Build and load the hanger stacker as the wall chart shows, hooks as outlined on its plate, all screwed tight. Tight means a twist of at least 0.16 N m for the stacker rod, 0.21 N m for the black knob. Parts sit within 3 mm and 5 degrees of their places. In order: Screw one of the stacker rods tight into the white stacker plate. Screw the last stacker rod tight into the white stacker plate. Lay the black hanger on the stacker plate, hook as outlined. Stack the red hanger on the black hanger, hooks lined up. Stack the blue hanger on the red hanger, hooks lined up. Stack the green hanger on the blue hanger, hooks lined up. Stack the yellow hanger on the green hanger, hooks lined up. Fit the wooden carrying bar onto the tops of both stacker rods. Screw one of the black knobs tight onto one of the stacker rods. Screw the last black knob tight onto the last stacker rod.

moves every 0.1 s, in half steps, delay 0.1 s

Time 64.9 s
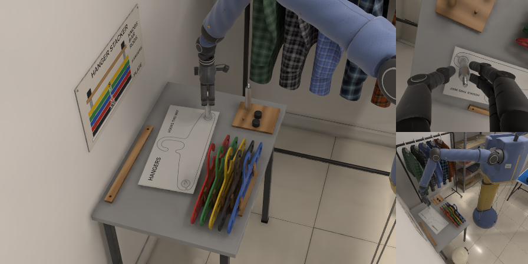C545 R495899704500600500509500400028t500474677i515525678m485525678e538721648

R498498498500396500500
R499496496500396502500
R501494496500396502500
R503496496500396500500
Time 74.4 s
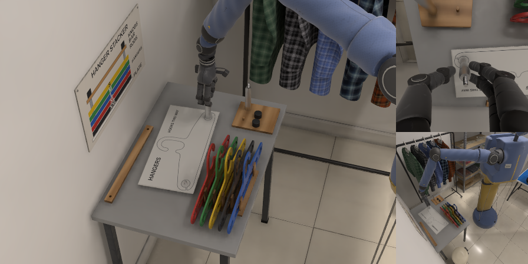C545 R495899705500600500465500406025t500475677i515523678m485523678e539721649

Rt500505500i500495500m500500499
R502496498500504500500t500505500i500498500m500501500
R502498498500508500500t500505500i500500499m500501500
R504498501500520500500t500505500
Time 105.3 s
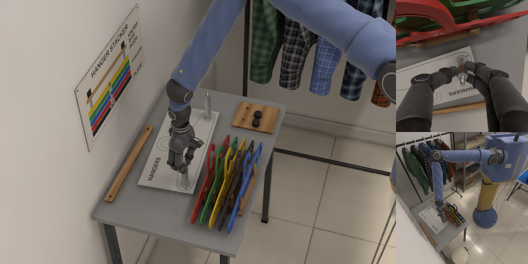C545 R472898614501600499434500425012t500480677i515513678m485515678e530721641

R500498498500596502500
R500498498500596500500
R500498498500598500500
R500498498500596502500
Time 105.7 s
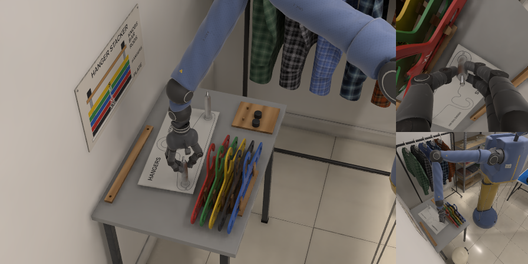C545 R472898614500600500401500487012t500480677i515513677m485515678e532723642

R503498496502596502500
R501498496502592500500
R501498496500560500500
hold
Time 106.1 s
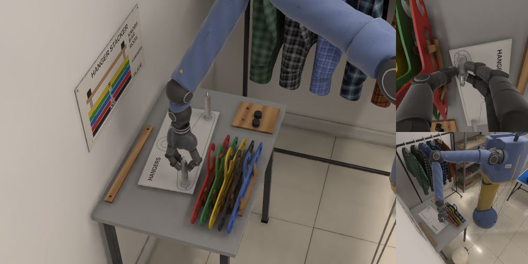C545 R472898614500600501414499552012t500480677i515513678m485515678e532724644

hold
R502496498500500500500
hold
hold
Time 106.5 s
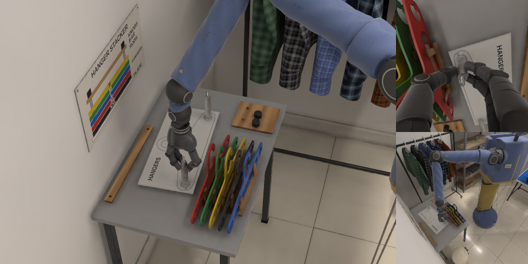C545 R472898614500600501417500556012t500480677i515513678m485515678e533724644

R504496501500500500500
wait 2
R502496498
R504496501
hold
R504496501500500500500
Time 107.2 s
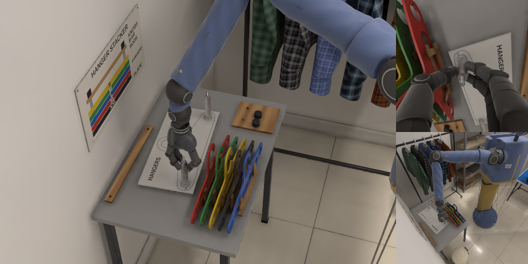C545 R472898614500600501417500556012t500480677i515514678m485515678e533724644

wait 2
R502496498500498500500t500508497i500495498m500493497
R501498496500494502500t500501500i500499500m500499500
R501498496500486502500t500498500i500501500m500501500
R502498498500474500500t500497500i500503500m500503500
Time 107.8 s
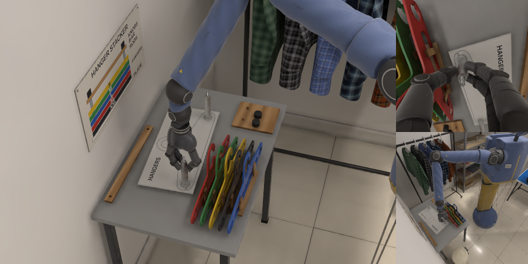C545 R472898614500600501417499555014t500479677i515514678m485516678e533724644

R502498498498446500500t500497500i500504500m500504500
R502498500498420500500t500494500i500510500m500508500
R502496502500406500500t500496500m500508500
R502496502500402500500t500499500i500506500m500505500
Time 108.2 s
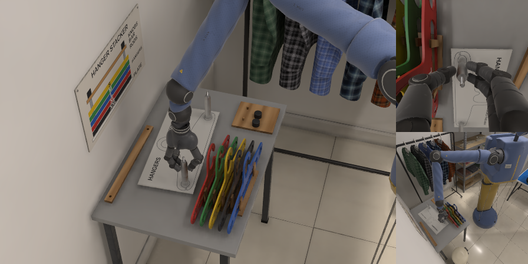C545 R472898614500600500402500520023t500475677i515519678m485521678e532723643

R502494502500402500500m500501500
R504496503500402500500
R502496500500404502500
R502498502500404500500
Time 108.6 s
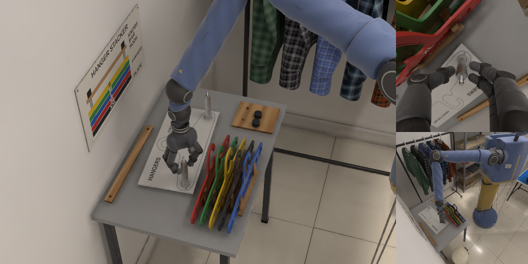C545 R472898614500600500413500450029t500474677i515525678m485526678e531722642

R500496502500404500500
R500496500498404500500
R500496500498404500500
R502498500500404500500
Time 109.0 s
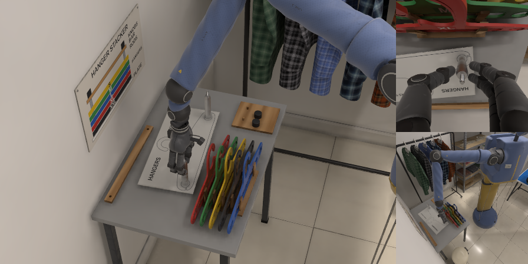C545 R472898615500600499468499405029t500474677i515525678m485525678e530721641

R502496500500404502500
R502496498500402500500
R500496498500404500500
R500496498500404500500e486508488
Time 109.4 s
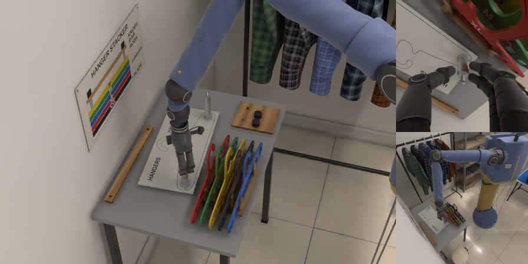C545 R471898614501600499538499408029t500474677i515525678m485525678e529720639

R502496498500404502500
R502496498500400502500
R503496496498398500500
R502496498498398500500
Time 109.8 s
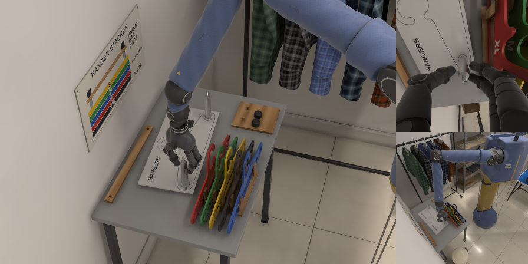C545 R471898614500600500590500456029t500474677i515525678m485525678e526718637

R502496498500400500500
R504496499500400500500
R504496499500398500500e483500481
R504496499500400502500
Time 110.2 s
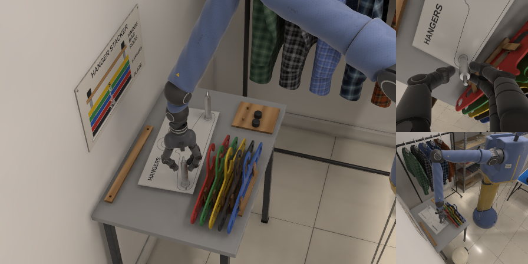C545 R471898614501600500595499530029t500474677i515525678m485525678e524716633

R504496499500398502500
R504494499498396500500
R506496499498396500500e474496468
R506496501500394500500
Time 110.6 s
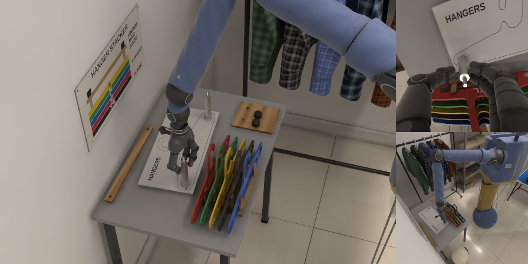C545 R471898613500600501548499587029t500474677i515525678m485525678e520712628

R504496501500394500500
R504494501498394500500
R506496501498392500500
R506494501500392502500e465496446
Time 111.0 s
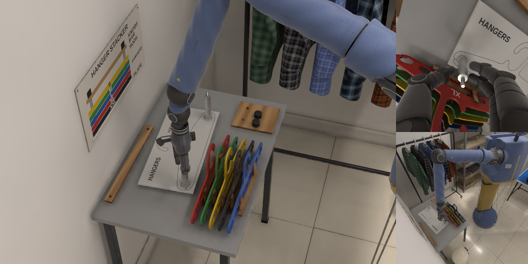C545 R472898613500600501471499596029t500474677i515525678m485525678e513708618

R504496501500418502500
R504496501500462500500
hold
hold
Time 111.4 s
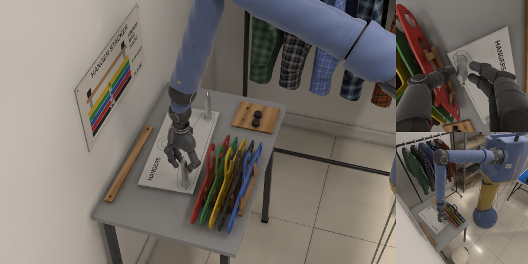C545 R472898613500600501424499565029t500474677i515525678m485525678e508706609

R502496500
hold
Rt500506500i500495500m500494500
hold
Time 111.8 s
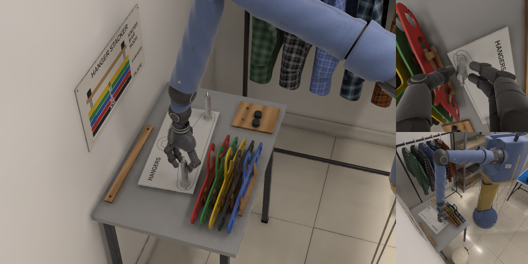C545 R472898614500600501424499565029t500474677i515525678m485525678e508706609

R502496498500502500500t500506500i500495500m500494500
Rt500500499i500495500m500494499
R502496500500502500500i500495500m500494500
R502496500500504500500i500495500m500499500
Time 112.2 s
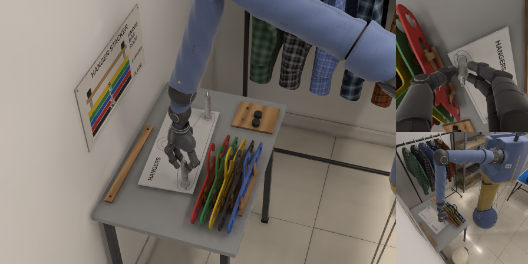C545 R472898613500600501425499566019t500478677i515519678m485519678e508706609

R504496501500508500500i500495500
R504496499500518500500i500495500
R502498498500534502500i500495500
R502498498500566502500t500504499i500498499m500496499
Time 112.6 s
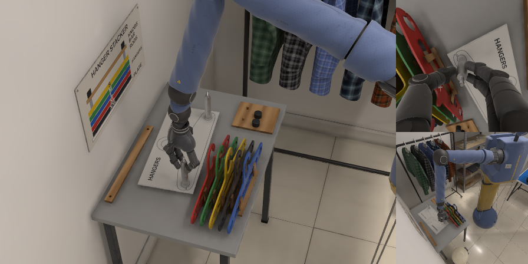C545 R472898613500600501430500571017t500476676i515514678m485518679e509706610

R502496498500594500500t500508497i500496497m500492497
R502498498500604500500t500512496i500493497m500488496
R502498498500606500500t500514495i500491496m500485495
R502496498500606500500
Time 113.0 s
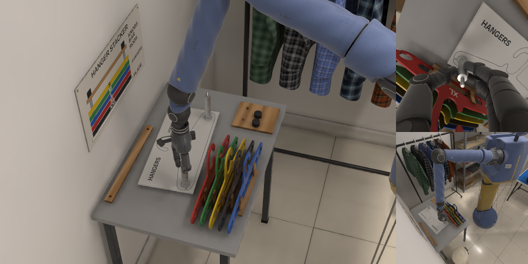C545 R472898614500600500484500599013t500479676i515512677m485518678e515709620

R503496496500604500500i500491496m500485494e522536540
R501496496500604500500m500484494
R501496496500604500500
R501496496500604500500
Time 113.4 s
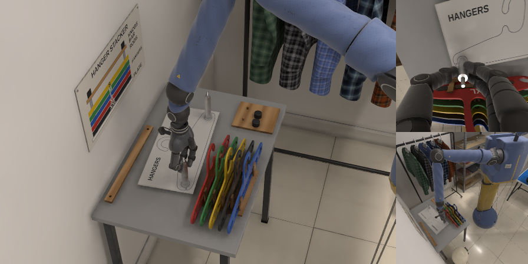C545 R471898614500600500558499582012t500480676i515511677m485518679e520713629

R501498496502604500500
R499496496502602500500
R499496496500602502500
R499498496500600502500
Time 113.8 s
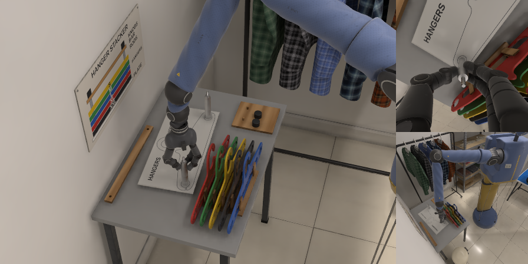C545 R472898615501600501598499519012t500481675i515512677m485518679e524717634

R499496496500600502500
R497496495500600502500
R497498495500600500500
R497496495500600500500
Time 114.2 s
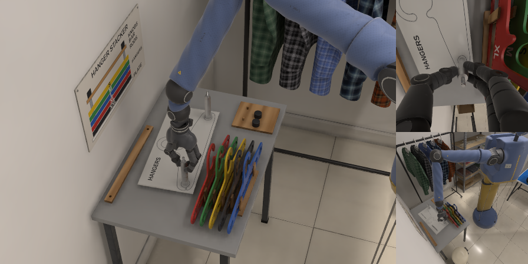C545 R472898615501600500585499447012t500481675i515512677m485518678e527719638

R495496495502600502500
R495498495502598502500
R494496497500598502500
R494496497500596502500
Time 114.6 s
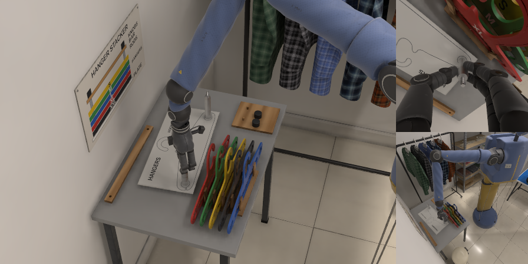C545 R473898615501600500526499404012t500480676i515511677m485517678e529721640

R494498499502596502500
R494496499502596500500t500513495i500492497
R496496499500596500500
R496498499500598502500
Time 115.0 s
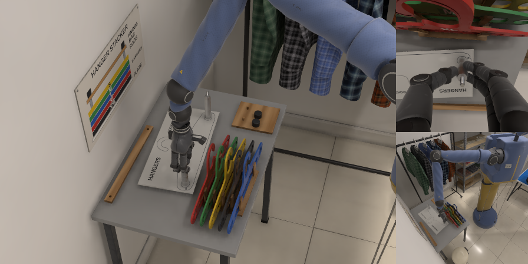C545 R473898614501600500458500409012t500479676i515511677m485516678e530722641

R498498502502596502500
R498496502502596502500t500514495i500494498
R498496500500596500500
R500498500500596500500
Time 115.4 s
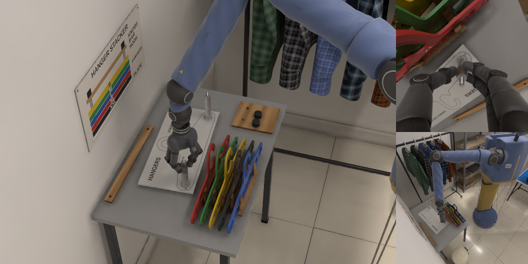C545 R473898614500600500408500460012t500479676i515510677m485516678e532723643

R500498500502596500500
R502496500502596502500
R502496500500594502500
R502498500500564500500
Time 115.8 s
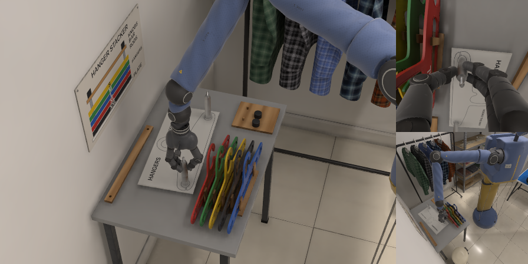C545 R472898614500600500405500530012t500479676i515510677m485516678e533724644

R502498498500526500500
hold
hold
R504498501500498500500t500508497i500496499m500490497
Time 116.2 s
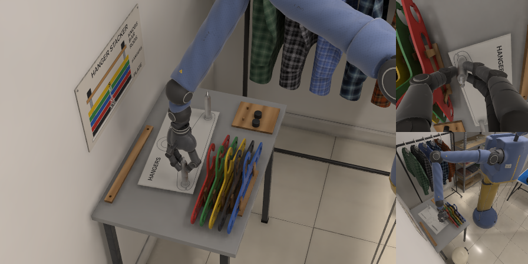C545 R472898614500600500417500556012t500479676i515510677m485517678e533725644

R504498501500496500500t500501500i500499500m500498500
R504498501500488500500t500499500i500501500m500501500
R504498501500474500500t500498500i500503500m500502500
R504498501500444500500t500497500i500504500m500503500
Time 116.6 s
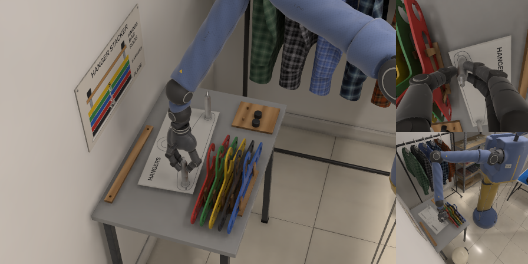C545 R472898614500600500414500551015t500478676i515512678m485518679e533724644

R504498503500418500500t500494500i500509500m500507499
R504496503500408500500t500494500i500513500m500507499
R504496503500406500500t500498500i500510500m500505499
R502496502500404500500t500501500m500502500
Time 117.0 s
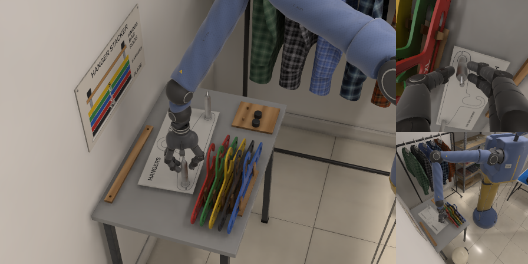C545 R472899614500600500400500494029t500472676i515522678m485525678e532724643

R500496502500404502500
R500496502498402502500
R502496502500404500500m500499500
R502496500500404500500
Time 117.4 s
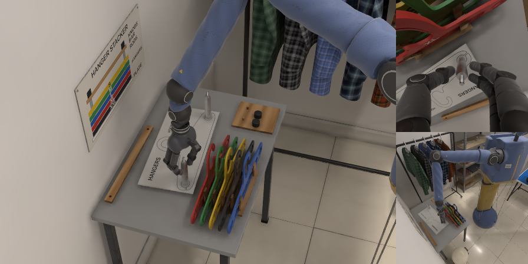C545 R472899615500600499429499430030t500473676i515526678m485526678e531722642

R502496500500404500500e491506493
R500496500500404500500
R500496500500404500500
R500496498500404500500
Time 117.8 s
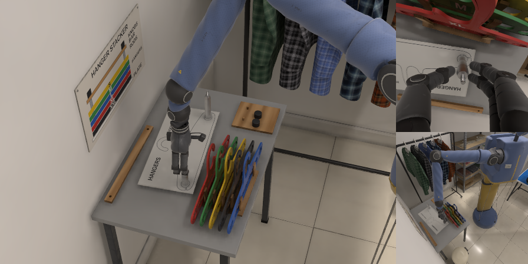C545 R471898615500600500492500400030t500473676i515526678m485525678e530721641

R502498500500404500500
R502496498500404500500
R502496498500402500500e489504490
R500496498498400500500
